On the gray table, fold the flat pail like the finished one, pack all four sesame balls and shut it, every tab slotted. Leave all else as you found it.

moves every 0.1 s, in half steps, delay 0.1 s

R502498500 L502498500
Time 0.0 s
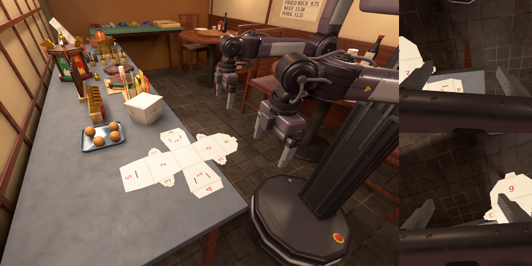C538 R528592423500600500529500404110e617539437 L550587342500600500529500404110e640538331

hold
L500498498498504502500
L496496494496512506500
L490494492494522508500
L488494490490530510500
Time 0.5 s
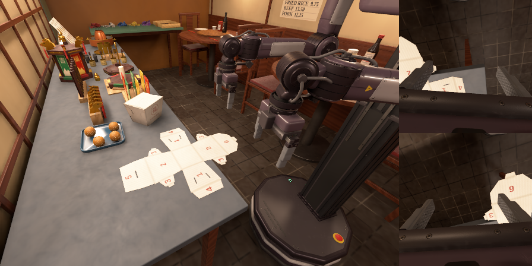C538 R528592423500600500529500404110e617539437 L549587342497600498523499403110e640538330

L486492488488536514500
L484490486486544516500
L482490488482550516500
L484490488476558516500
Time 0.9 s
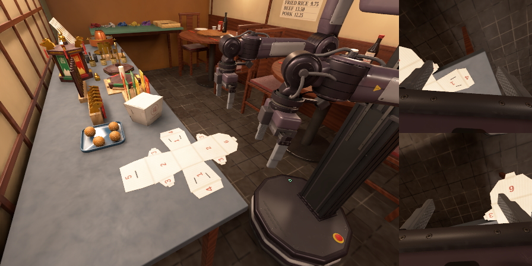C538 R528592423500600500529500404110e617539437 L545585339485598490493489401110e641538323

L488490488472564514500e500490444
L490492490470568512500e504488448
L496492490464580512500e506484438
L504496490462580510500e508482436
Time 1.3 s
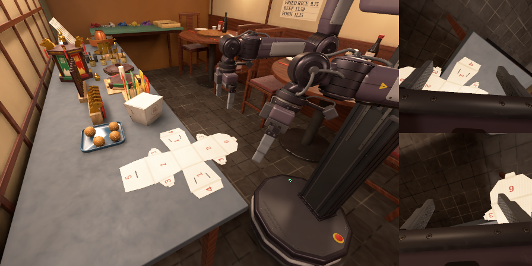C538 R528592423500600500529500404110e617539437 L542583337468593481449466421110e642536311

L510500490460578508500e510478438
L518504488458578506500e510474438
L526506488456578504500e512470438
L534510486454576500500e514466440
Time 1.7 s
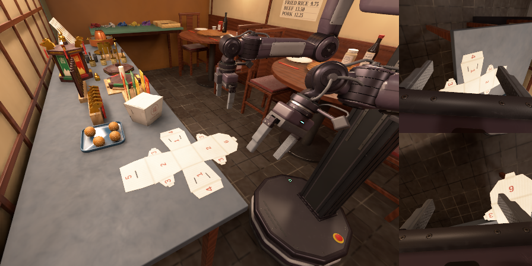C538 R528592423500600500529500404110e617539437 L545584334451584478419446477110e644531296

L540512484452574498500e514464444
L546512482452572498500e516462446
L552512478454568496500e518460450
L554512476456562494500e518460454
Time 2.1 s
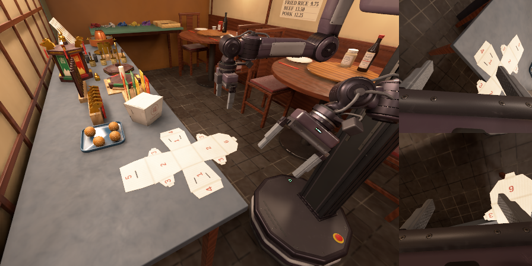C538 R528592423500600500529500404110e617539437 L554587331440577480424451542110e647523283

L556512474458558494500e518460458
L554510472460552494500e518460462
L552506474464546494500
L550506476468540494500
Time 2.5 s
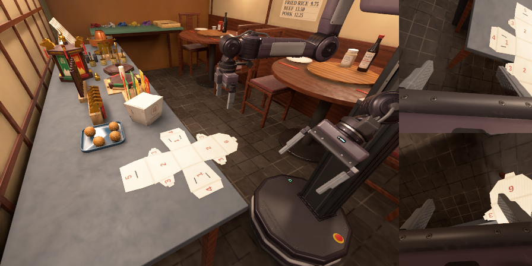C538 R528592423500600500529500404110e617539437 L566589324435574483449474582110e651513273

L546504476472536496500
L538500478476530496500
L532500482482522496500
L526500488486516498500
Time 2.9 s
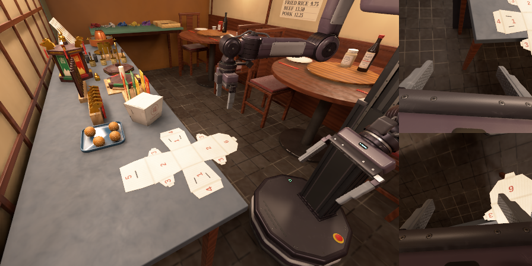C538 R528592423500600500529500404110e617539437 L575590319434573485471494596110e655506268

L518500492490510498500
L510500498496506500500
hold
hold
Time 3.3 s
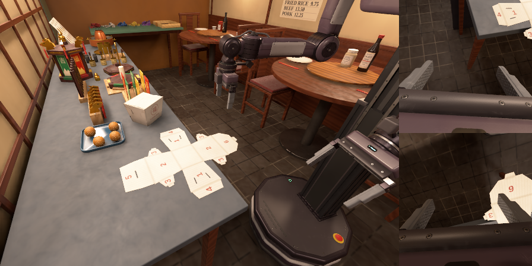C538 R528592423500600500529500404110e617539437 L578590318433573486479500598110e656503266

L500498502
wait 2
L502498502
hold
L504498504
hold
L502498502
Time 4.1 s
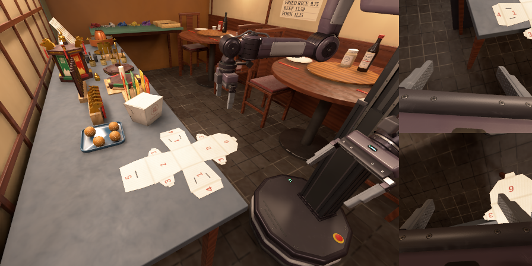C538 R528592423500600500529500404110e617539437 L578590318433573486478500598110e656503266

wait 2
R500498500500498502500
R492494496502494504500
R482486492502486508500
R472480488504478512500
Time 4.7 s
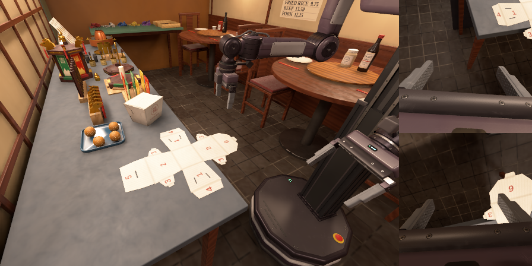C538 R527592422499600501531501405110e617539438 L578590318433573486478500598110e656503266

R464472480506470518500
R458466474510462522500
R456462466512454524500
R456458460514446526500
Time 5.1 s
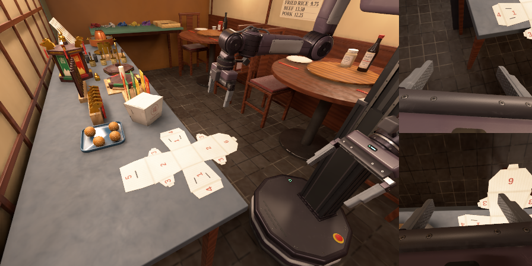C538 R519586418486599504551511414110e613539442 L578590318433573486478500598110e656503266

R458456454518440528500e468492538
R464456448522434530500e468490542
R476456440526428530500e464486548
R486462440530426530500e464482550
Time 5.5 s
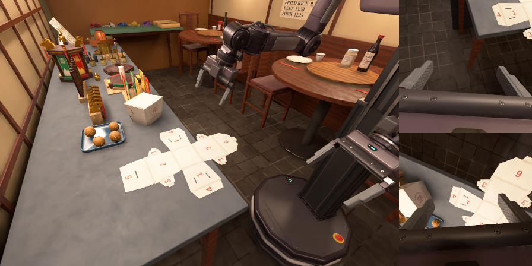C538 R510577407463593506578534447110e607537451 L578590318433573486478500598110e656503266

R500474442534424528500e466478550
R512484448538422528500e466474552
R524494454540422526500e468470554
R538504462540424522500e472468554
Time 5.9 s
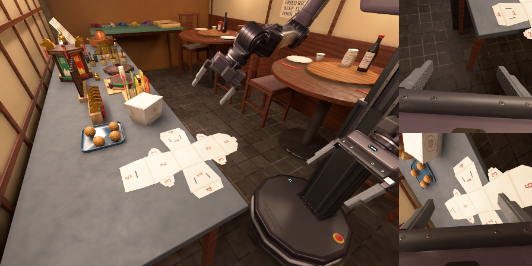C538 R509571394442581500581558508110e598532463 L578590318433573486478500598110e656503266

R548514474542426520500e476464552
R558524488544428520500e478462552
R564532502544432518500e482460550
R566534516542436514500
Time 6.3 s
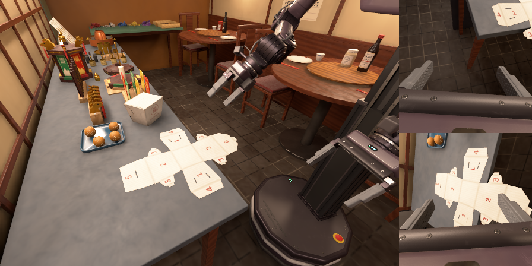C538 R519574388432572489549556567110e592523476 L578590318433573486478500598110e656503266

R566536528540442512500
R564536538538446512500
R564534544536452510500e492458538
R558530548532458508500e492460534
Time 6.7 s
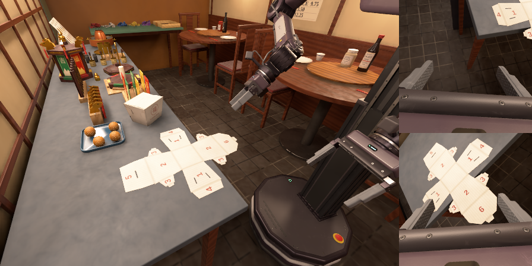C538 R533582394432570480506533594110e589514486 L578590318433573485478500598110e656503266

R552526550530464506500e494462530
R548520546526470504500e498466526
R542516542520474502500e500470520
R534512536516480502500e500476518
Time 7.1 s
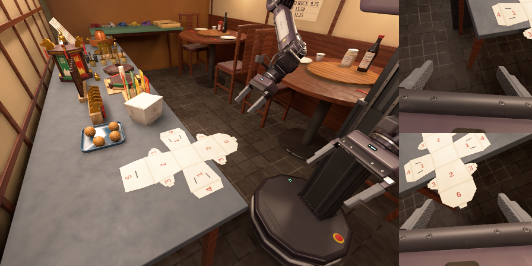C538 R544588405434572477477511597110e588505493 L578590318433573485478500598110e656503266

R524506526512486502500e498482512
R516504518508490502500
R508502510
R504502504502500500500
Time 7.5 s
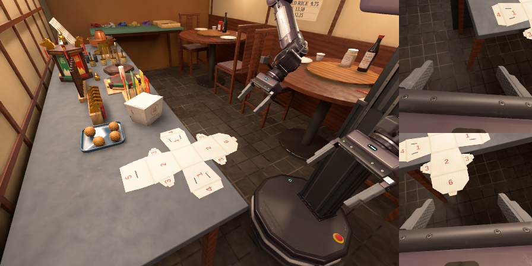C538 R550590411436573475465501594110e588501496 L578590318433573485478500598110e656503266

R502500500
hold
hold
R502498500
hold
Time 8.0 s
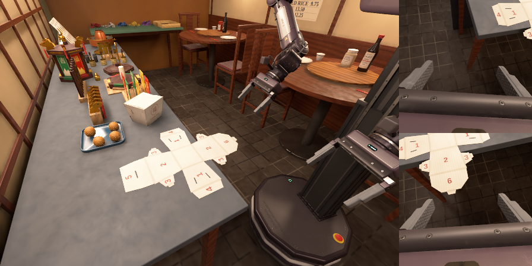C538 R550590411436573476465500594110e588501496 L578590318433573485478500598110e656503266

R504498500
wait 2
R502498500
hold
R502500502500500500460 L502500500500500500460
R502516502500500500460 L502516500498500498460
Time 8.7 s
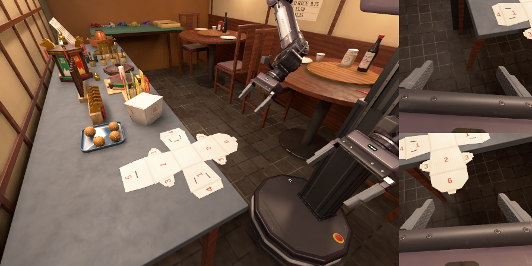C538 R550590411436573476465500594110e588501496 L578590318433573486478500598110e656503266

R502532502500500500460 L502532500498500498460
R502524500 L502526500
hold
R502500500500500500460 L502500502500500502460
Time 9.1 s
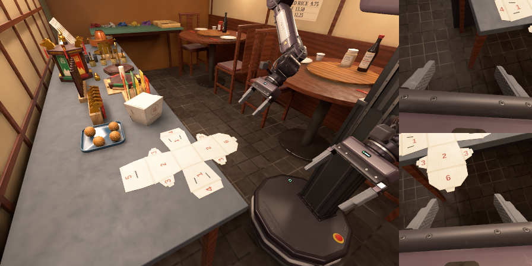C538 R550594411436573476465500594089e588503494 L578595318434574485478501598096e656506268

R502500500500500502460 L502498502500500502460
R502498500500498502460 L502498500500500500460
R502498500500500500460 L502498500500500500460
R500498502500500500461 L500498500500500500460
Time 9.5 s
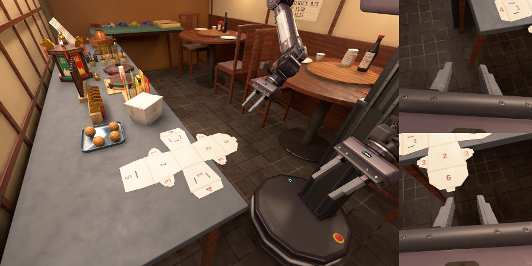C538 R550594411436573476464500593032e588504494 L578595318434573485478501598039e656506268

L502500502500500500469
R502498500500500500500
hold
L502498500
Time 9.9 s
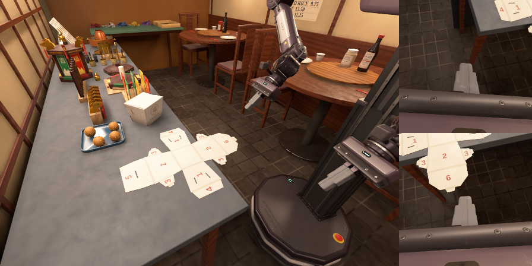C538 R550594411436573476465500594000e588503494 L578595318434573485478501598000e656506268

hold
hold
L502500498
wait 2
L502498500
hold
B502499501
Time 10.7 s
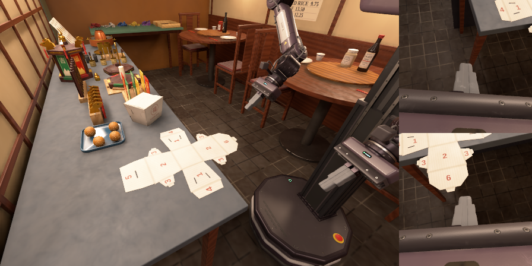C538 R550594411436573476465500594000e588503494 L578595317434573485478501598000e656506268

B507495503
B515488507
R496502502 L496500502 B524481511
B533475514
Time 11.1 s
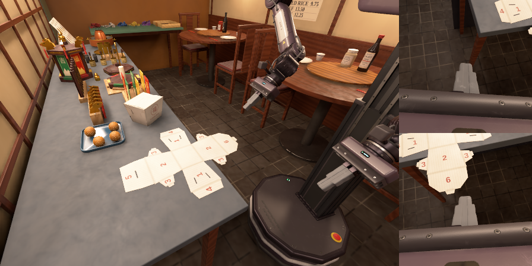C538 R547594411436573475464500593000e584503495 L576594318433573484477500597000e653506269

B540471517
B545467520
B549464522
B551463523
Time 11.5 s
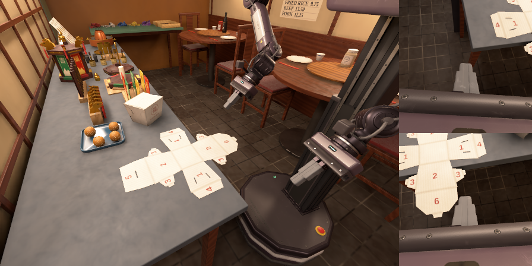C538 R525595413438573472459500591000e558503498 L559595321435573481472501596000e640506276

B553462523
B552462523
B550463522
B547465521
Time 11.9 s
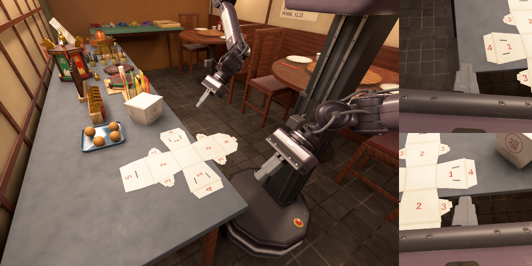C538 R497595413440573468452500588000e524503501 L537595324436573476465501594000e620506285

B543468519
B537473517
B530478513
B522483510
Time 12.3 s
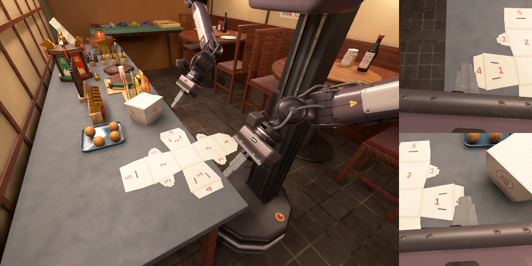C538 R472595412442573464447500585000e494503501 L518595325438573472460501592000e604506291

B514489506
hold
hold
hold
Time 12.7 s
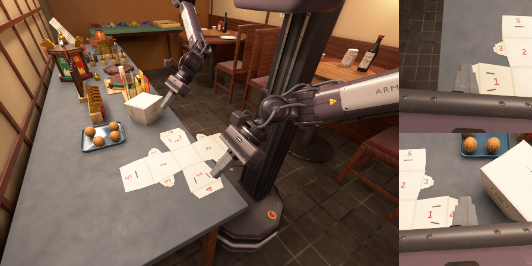C538 R464595411443573463445500584000e484503500 L511595326439573471458501591000e598506293

hold
hold
hold
hold
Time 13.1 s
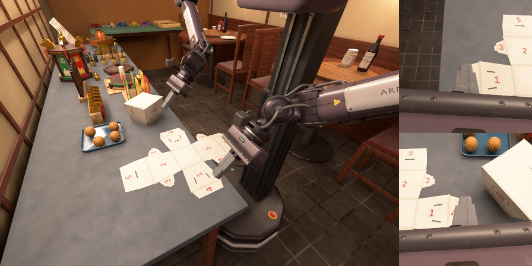C538 R465594411443573463446500584000e485503500 L512595325438573471458501591000e598506293

hold
hold
hold
R502500500 L502500500
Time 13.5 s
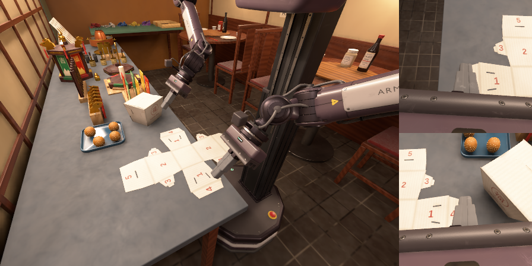C538 R465594411443573463446500584000e484503500 L512595325438573471458501591000e598506293

R500510500e500510500 L500510500e500510500
R500524500e500526500 L500524500e500526500
R502538502e500538500 L502538502e498540500
R502548502e500546498 L502548502e498546502
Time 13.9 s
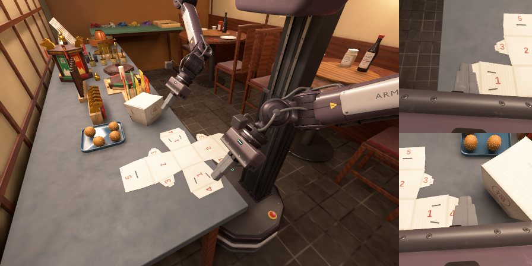C538 R464597411443573463446500584000e484506500 L512598325438573471458501591000e598509293

R502550500e500546496 L502550500e498546502
R502542500e500542498 L502542500e498542500
R502536500e500538500 L502536502e500538498
R502526502e498534504 L502526502e502534498
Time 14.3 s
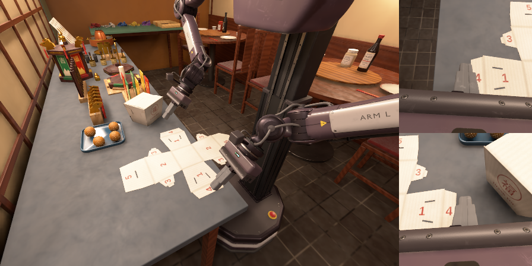C538 R465608411443573463446500584000e485516500 L512608325438573471458501591000e598518294

R502512502e498518504 L502512500e502520496
hold
hold
hold
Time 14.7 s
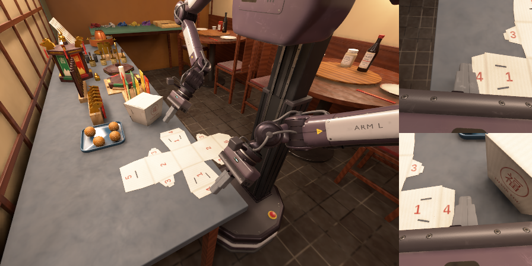C538 R465612411443573463446500584000e484521501 L512612325438573471458501591000e598523293

hold
R510520496 L506520502
R518538492 L512538504
R514536492 L510536504
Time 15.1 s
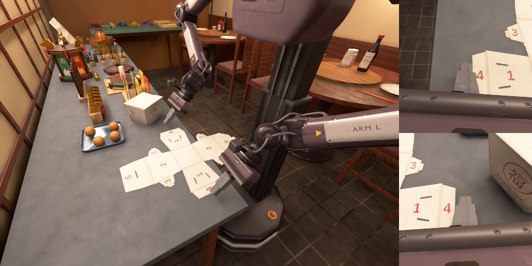C538 R466615411443573463445500584000e485522500 L513615325438573471458501591000e598524294

R508524496 L504524504
R504512500 L502512504502500500500
hold
hold
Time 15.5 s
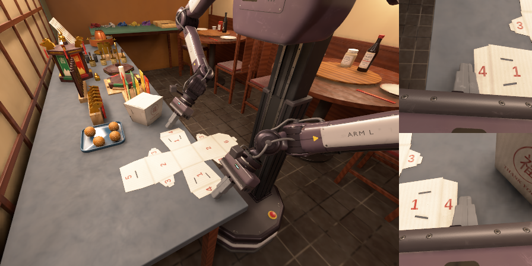C538 R467619410442572463446500584000e486526497 L513619326438573471458500591000e597526295

R508504492504500500500 L496504512498500498500
R512502486506500500500 L494502518496500496500
R512500486 L494500518
R508498490 L496498512500502500500
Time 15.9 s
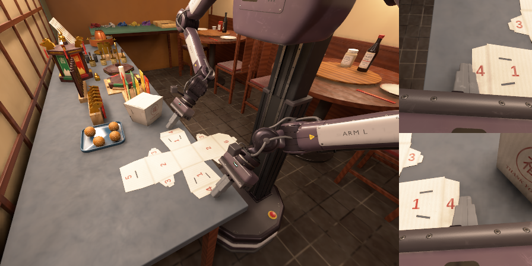C538 R468619409441573465446497584000e486528496 L513619327439573469457503590000e596528296

R502496496 L498496504
R502494496496500498500 L498494504504502502500
R504490496486500494500 L500490504514500506500
R506488498478498488500 L502488504522500512500
